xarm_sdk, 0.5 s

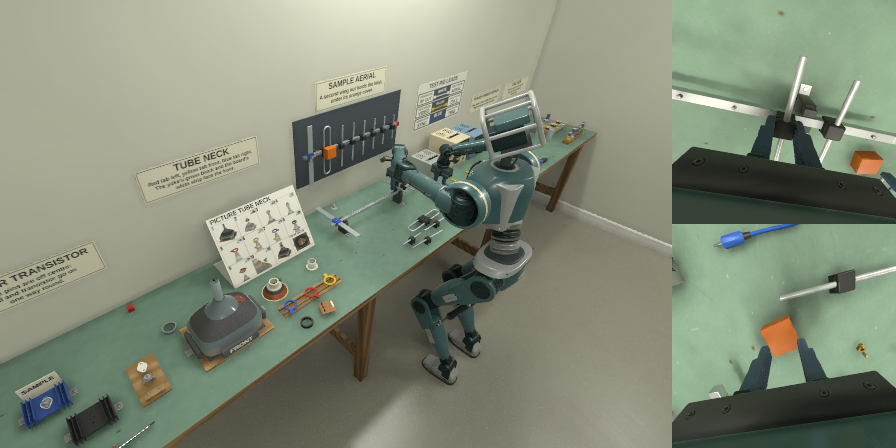R 441 -285 75, 0 0 -100, -100 3 0, 37. L 559 -40 114, 0 0 -100, -1 -100 0, 25. Base. Camera -446 1325 1113, 58 -55 -60, -68 -74 1
right.set_servo_cartesian([441.5, -285.2, 75.0, -180.0, -0.3, -91.5])
right.set_gripper_position(287)
left.set_servo_cartesian([559.4, -39.8, 113.8, 179.8, 0.1, -0.8])
left.set_gripper_position(195)
base.move(0.0, 0.0, 0.0)

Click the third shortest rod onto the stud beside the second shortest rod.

right.set_servo_cartesian([441.5, -285.1, 75.1, -180.0, -0.3, -91.5])
left.set_servo_cartesian([559.4, -39.8, 101.1, 179.9, -0.1, -0.8])
left.set_gripper_position(125)
base.move(0.1, 0.1, 0.0)
